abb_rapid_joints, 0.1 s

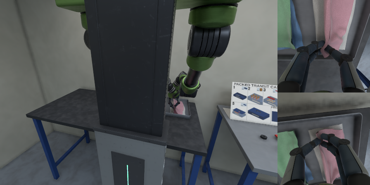R joints -3 36 59 34 -82 88, 727 -146 61, 22 -10 -97, -2 -100 9, 0, tips 0 -16 144, 12 0 145, -12 -3 145. L joints -33 18 86 34 -71 117, 533 -142 62, 17 -10 -98, -2 -100 10, 0, tips 0 9 146, 12 -5 147, -12 -5 147. Torso joints 696. Base. Camera -477 -129 577, 89 26 -38, 28 -96 1
T_ROB_R: MoveAbsJ [-2.5,35.6,59.3,34.2,-81.8,87.6], vmax, fine, tool0;
T_ROB_R: g_MoveTo 0.0;
T_ROB_R: Set_thumb [0.0,-15.9,143.8];
T_ROB_R: Set_index [11.5,0.4,144.6];
T_ROB_R: Set_middle [-11.5,-2.7,145.4];
T_ROB_L: MoveAbsJ [-33.2,18.0,85.5,34.1,-71.4,117.5], vmax, fine, tool0;
T_ROB_L: g_MoveTo 0.0;
T_ROB_L: Set_thumb [0.0,8.8,146.2];
T_ROB_L: Set_index [11.5,-5.0,147.3];
T_ROB_L: Set_middle [-11.5,-5.0,147.3];
Set_torso [695.5];
Set_base [0.0,0.0,0.0];

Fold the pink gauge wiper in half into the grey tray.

T_ROB_R: MoveAbsJ [-3.2,35.9,56.7,35.6,-79.6,86.7], vmax, fine, tool0;
T_ROB_R: Set_thumb [0.0,-14.2,143.3];
T_ROB_R: Set_index [11.5,0.4,144.4];
T_ROB_R: Set_middle [-11.5,-5.3,144.1];
T_ROB_L: MoveAbsJ [-32.3,17.0,85.1,34.4,-71.1,116.0], vmax, fine, tool0;
T_ROB_L: Set_thumb [0.0,-0.3,142.7];
T_ROB_L: Set_index [11.5,2.0,143.9];
T_ROB_L: Set_middle [-11.5,1.9,144.2];
